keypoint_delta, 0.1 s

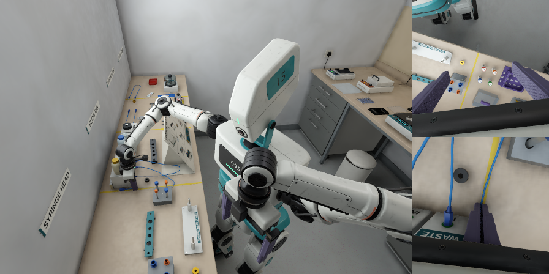R -359 972 760, 0 100 0, 18 0 -98, 2. L 108 576 299, 0 100 0, 57 0 -82, 128. Base. Camera 985, 1 63 78, 100 -2 0

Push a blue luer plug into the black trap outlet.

R511493495499501496500501506 L500500500 B500500500
